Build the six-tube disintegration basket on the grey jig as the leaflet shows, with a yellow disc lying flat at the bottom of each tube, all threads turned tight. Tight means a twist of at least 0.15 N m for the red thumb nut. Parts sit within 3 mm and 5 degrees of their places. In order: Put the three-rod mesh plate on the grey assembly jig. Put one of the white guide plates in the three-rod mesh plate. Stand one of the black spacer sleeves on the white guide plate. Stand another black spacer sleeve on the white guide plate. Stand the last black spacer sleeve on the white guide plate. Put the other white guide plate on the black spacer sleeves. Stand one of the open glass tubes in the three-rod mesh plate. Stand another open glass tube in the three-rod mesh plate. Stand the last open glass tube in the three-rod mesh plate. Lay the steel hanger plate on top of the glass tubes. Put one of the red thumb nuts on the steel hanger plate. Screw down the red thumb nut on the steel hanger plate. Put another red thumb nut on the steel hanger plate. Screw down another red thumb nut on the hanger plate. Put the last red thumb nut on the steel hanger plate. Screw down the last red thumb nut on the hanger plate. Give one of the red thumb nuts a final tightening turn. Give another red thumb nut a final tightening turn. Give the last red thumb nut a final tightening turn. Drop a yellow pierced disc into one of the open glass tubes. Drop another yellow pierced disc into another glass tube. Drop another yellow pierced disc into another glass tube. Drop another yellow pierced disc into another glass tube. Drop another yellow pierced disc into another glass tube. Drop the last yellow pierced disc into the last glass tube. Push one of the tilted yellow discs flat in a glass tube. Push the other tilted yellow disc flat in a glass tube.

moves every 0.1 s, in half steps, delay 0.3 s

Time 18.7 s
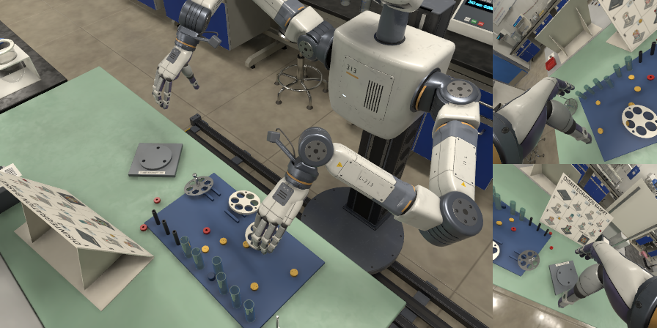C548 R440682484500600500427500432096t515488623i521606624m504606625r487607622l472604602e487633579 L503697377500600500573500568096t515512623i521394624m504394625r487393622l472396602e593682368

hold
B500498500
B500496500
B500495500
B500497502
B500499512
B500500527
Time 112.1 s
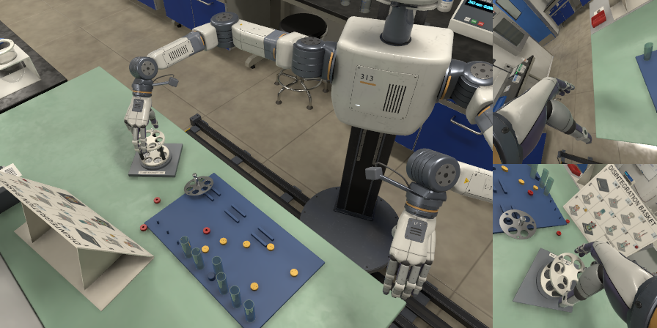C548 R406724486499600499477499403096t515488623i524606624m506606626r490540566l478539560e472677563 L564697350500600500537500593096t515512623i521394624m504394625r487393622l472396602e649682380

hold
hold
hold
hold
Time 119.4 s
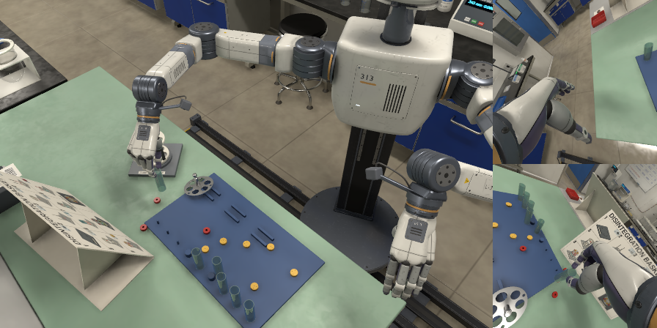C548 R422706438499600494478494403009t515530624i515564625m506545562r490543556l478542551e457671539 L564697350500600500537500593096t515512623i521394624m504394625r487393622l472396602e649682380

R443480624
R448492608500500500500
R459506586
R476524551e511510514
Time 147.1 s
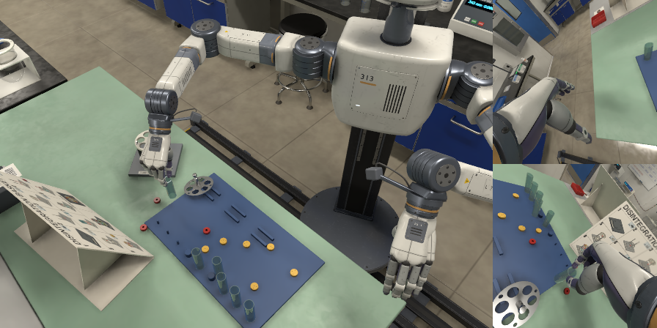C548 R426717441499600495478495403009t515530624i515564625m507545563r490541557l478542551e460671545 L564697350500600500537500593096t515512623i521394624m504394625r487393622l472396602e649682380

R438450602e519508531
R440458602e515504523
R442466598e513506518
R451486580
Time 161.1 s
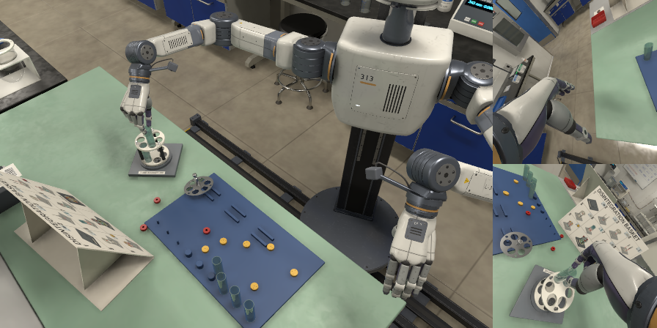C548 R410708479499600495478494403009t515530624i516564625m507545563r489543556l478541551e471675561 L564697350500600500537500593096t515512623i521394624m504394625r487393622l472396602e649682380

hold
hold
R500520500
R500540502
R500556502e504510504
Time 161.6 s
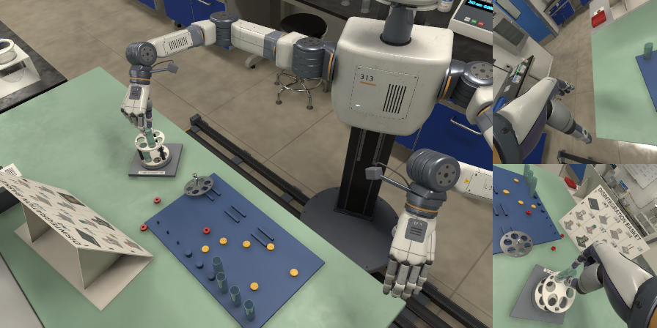C548 R410709479499600495478494403009t515530624i516564625m507545563r489543556l478541551e471675561 L564697350500600500537500593096t515512623i521394624m504394625r487393622l472396602e649682380

R500558502
R500552500500500502500
R500542500
R500524500
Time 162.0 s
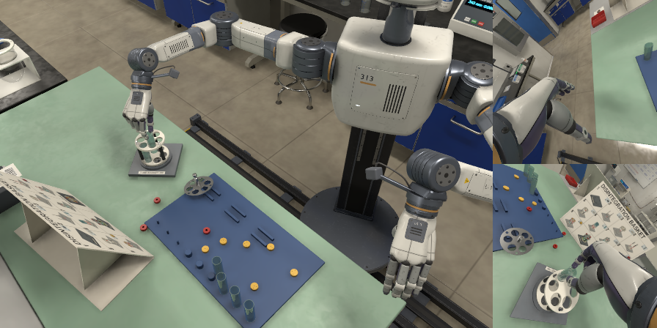C548 R410715480499600495478495403009t515530624i516564625m507545563r489543556l478541551e471675562 L564697350500600500537500593096t515512623i521394624m504394625r487393622l472396602e649682380

R500510500
hold
hold
Rt501508498i501491498
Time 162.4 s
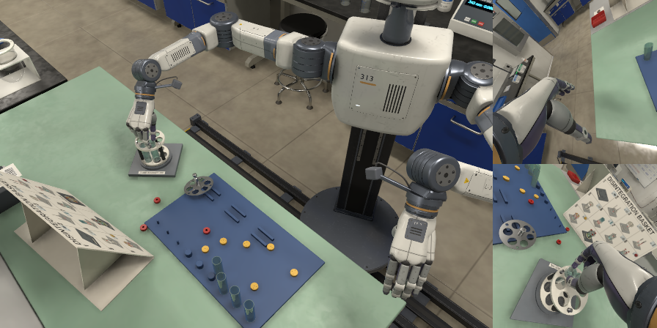C548 R410724480498600495478495403009t515530624i516564625m507545563r489543556l478541551e472676562 L564697350500600500537500593096t515512623i521394624m504394625r487393622l472396602e649682380

Rt500503499i500497499
Rt500499500i500501500
Rt500497500i500503500
Rt500495500i500505500
Rt500493500i500506500m500499505r500498504l501499504
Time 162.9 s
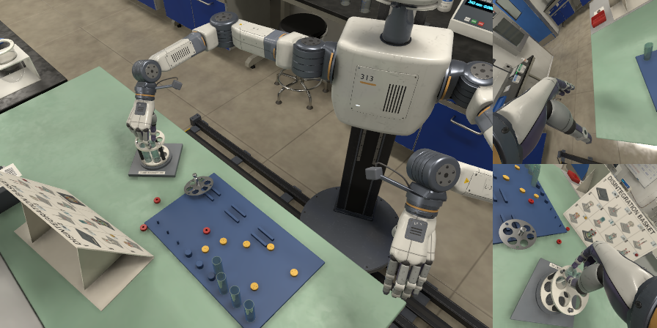C548 R410724480498600495478495403010t515530624i515565625m507545563r489543556l478541551e472676562 L564697350500600500537500593096t515512623i521394624m504394625r487393622l472396602e649682380

Rt500495500i500504500m500498507r500499503l500499503
Rm499498507r500498506l501498506
Rm499500506r500500504l500500503
Rr500500504l500501503
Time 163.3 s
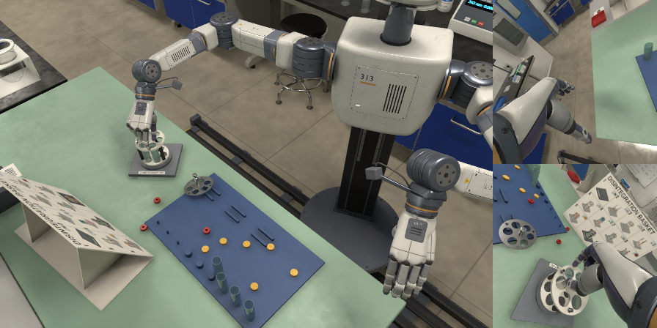C548 R410724480498600495478495403017t515524624i515570625m507544564r490543557l478541552e472676562 L564697350500600500537500593096t515512623i521394624m504394625r487393622l472396602e649682380

Rr500500502l500500502
Rm500500502r500500502
Rm500500501
Rr500499501l501500501
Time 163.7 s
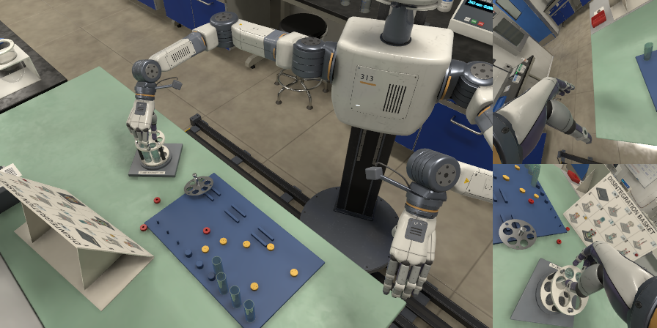C548 R410724480498600495478495403020t515522624i515572625m506543573r490542563l478540557e472676562 L564697350500600500537500593096t515512623i521394624m504394625r487393622l472396602e649682380

R500490498r500499501l501500501
R502472496
R511460480r500499501
R526464453
R541474420
R554484396
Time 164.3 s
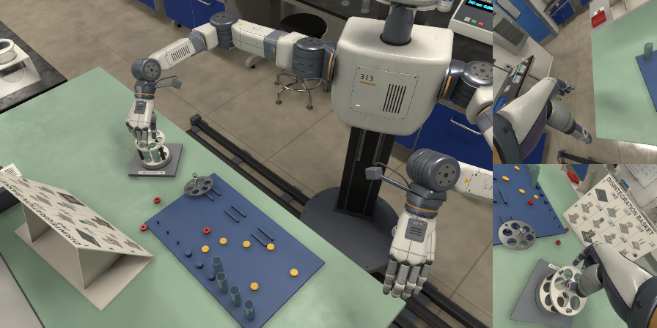C548 R410722479498600495478494403020t515522624i515572625m506543574r490541565l479540559e472676562 L564697350500600500537500593096t515512623i521394624m504394625r487393622l472396602e649682380

R564488380
R567494375500498498500
R567496375
R568500377
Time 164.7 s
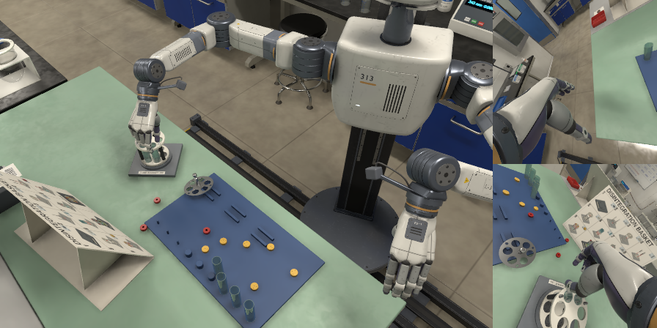C548 R417716466498600495478495403020t515522624i515572625m506543574r490540566l479540559e468674558 L564697350500600500537500593096t515512623i521394624m504394625r487393622l472396602e649682380

R567500375500500500500
R566502378
R565504376
R566506378
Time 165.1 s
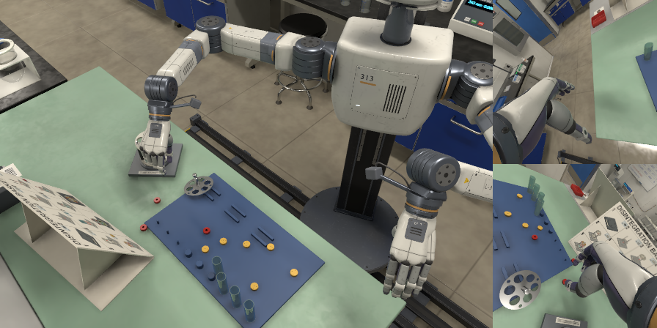C548 R430715442499600495479495402020t515522624i515572625m506543574r490540566l479540559e460672546 L564697350500600500537500593096t515512623i521394624m504394625r487393622l472396602e649682380

R566508378e476492389 Le500500500
R566508378e482490383
R564510378e492488378
R566516378
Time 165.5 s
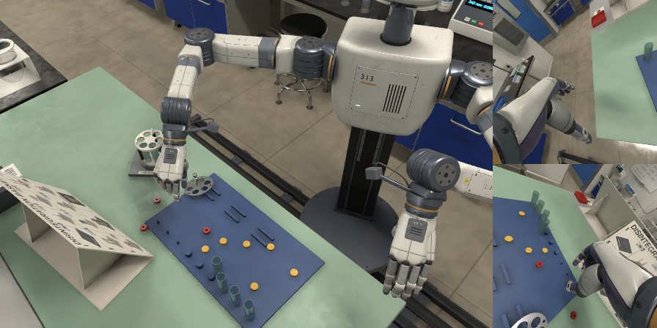C548 R444716415499600496479496402020t515522624i515572625m506543574r490540566l479540559e452671520 L564697350500600500537500593096t515512623i521394624m504394625r487393622l472396602e649682380

R562518384
R558524392
R545528416
R530532449
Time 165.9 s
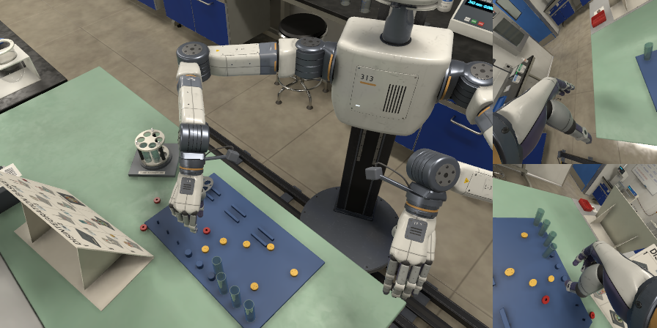C548 R456718394499600496479496402020t515522624i515572625m506543574r490540566l479540559e451670502 L564697350500600500537500593096t515512623i521394624m504394625r487393622l472396602e649683380

R513528478
R504516494
hold
hold
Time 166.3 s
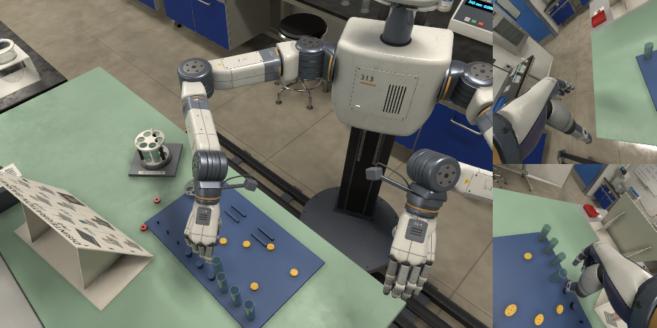C548 R465724377499600496479496402020t515522624i515572625m506543574r490540566l479540559e454672484 L564697350500600500537500593096t515512623i521394624m504394625r487393622l472396602e649683380

hold
R500514500500500498500
R502526502
R502534502
R500528500
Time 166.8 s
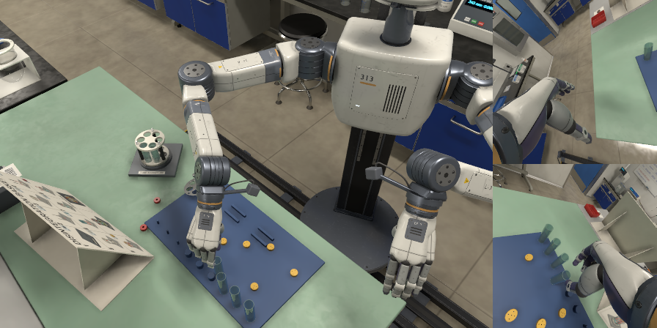C548 R465725376499600495479495402020t515522624i515572625m506543574r490540566l479540559e454672483 L564697350500600500537500593096t515512623i521394624m504394625r487393622l472396602e649683380

R500518500
hold
hold
hold
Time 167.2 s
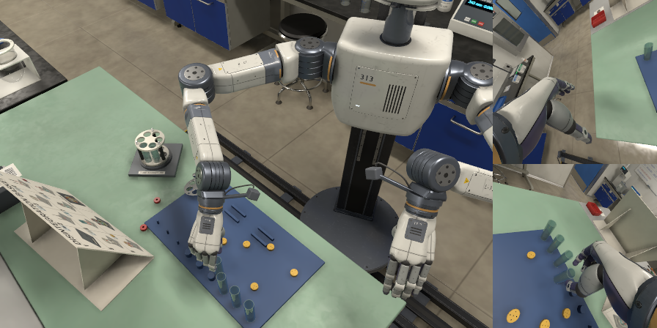C548 R466731376499600496479496402020t515522624i515572625m506543574r490540566l479540559e454674483 L564697350500600500537500593096t515512623i521394624m504394625r487393622l472396602e649683380

Rt500505500i500496500
Rt500511500i500490500
Ri500489500
Rt500502500i500498500
Rt501506498i501495498m500500498r500501498l500500498
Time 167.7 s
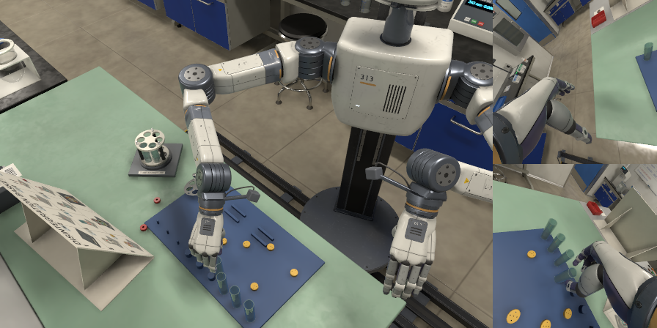C548 R466732376499600495479495402019t515523624i515571625m506543574r490540566l479540559e454675483 L564697350500600500537500593096t515512623i521394624m504394625r487393622l472396602e649683380

Rt501511497i501490497m500500497r500500497
Rt501511497i501489497m500500497l501500497
Rt501511497i502488497m500500497r500500497
Rt501512497m500500497r500500497l501501498
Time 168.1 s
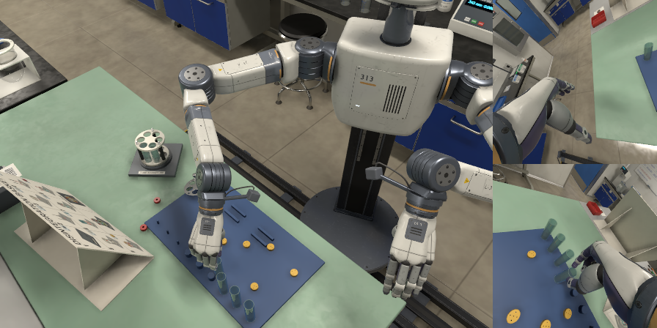C548 R466731376499600495479495402009t515530624i516565625m506543573r490540565l478540558e454674483 L564697350500600500537500593096t515512623i521394624m504394625r487393622l472396602e649683380

Rm500500497r500500497l500500498
Ri501489497m500500497r500500497l500500498
hold
R500488500m500500497r500501497l500501498
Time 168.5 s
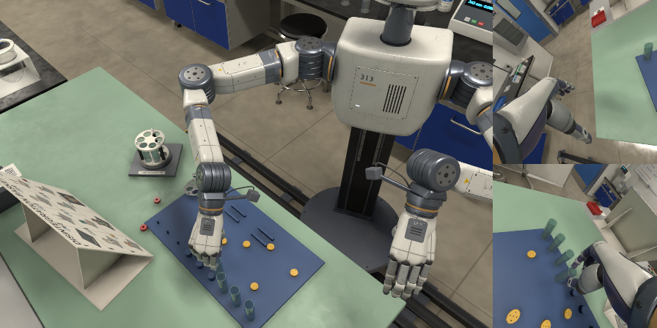C548 R466732376499600495479495402009t515530624i516564625m506543569r490540562l479540556e454675483 L564697350500600500537500593096t515512623i521394624m504394625r487393622l472396602e649683380

R500468500
R494452512e495478516
R483450533500498500500m500501498r500501499l500501498e489478538
R466456563500494500500e488482566
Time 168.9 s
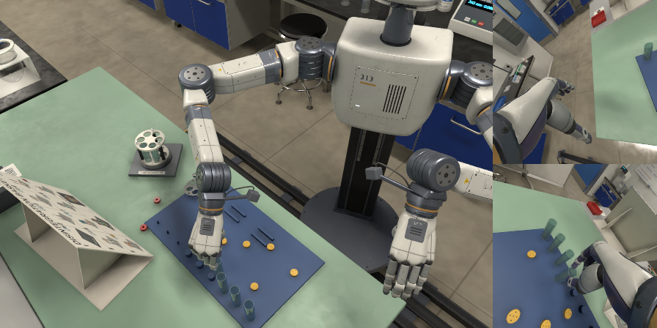C548 R466731376499600496479495402008t515530624i515564625m506543566r490540559l479540553e454674483 L564697350500600500537500593096t515512623i521394624m504394625r487393622l472396602e649683380

R451458590500492500500e484490599
R440460608500492500500m500501499r500501499e488494619
R436460616500494500500e496492622
R438464618500494498500
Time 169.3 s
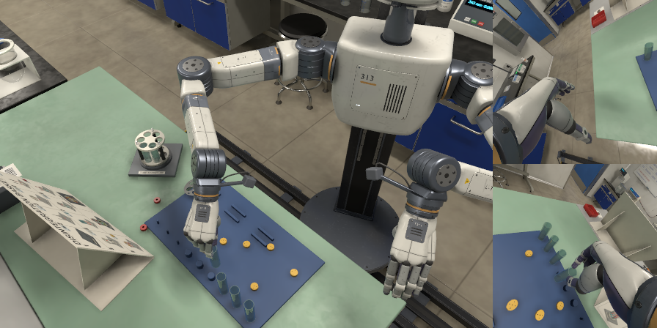C548 R462721384499600495481495402009t515530624i515564625m506544563r490541557l478542551e451670495 L564697350500600500537500593096t515512623i521394624m504394625r487393622l472396602e649682380

R438466618500492498500
R438470616500492498500
R434472620502492500500
R436472620502492500500
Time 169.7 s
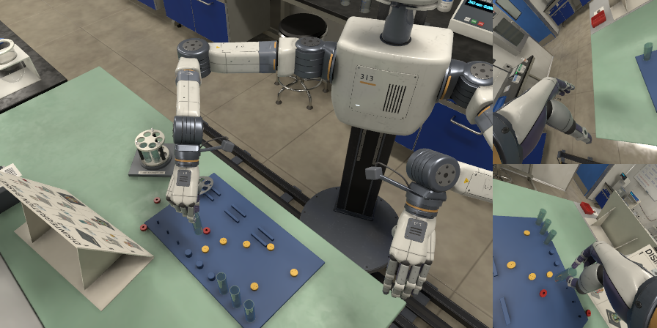C548 R451714404499600494485494401009t515530624i515564625m506545562r490542556l478542551e451669513 L564697350500600500537500593096t515512623i521394624m504394625r487393622l472396602e649683380

R434472620500492500500
R436474618500492500500
R434476620500492500500
R436478620502492498500
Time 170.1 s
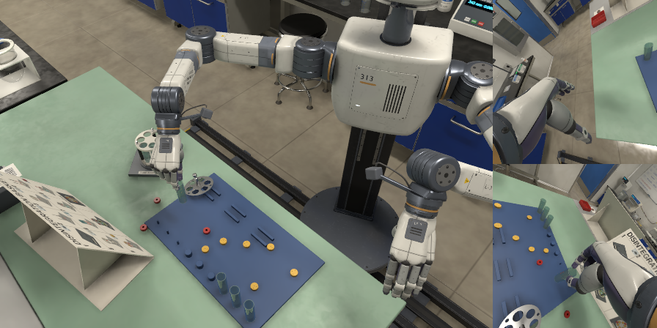C548 R438709427500600495490495401009t515530624i515564625m506545562r490542556l478542551e455671534 L564697350500600500537500593096t515512623i521394624m504394625r487393622l472396602e649683380

R436478618502492498500e528514545
R434480620500492500500e523518537
R434482620500492500500
R436486620502492500500
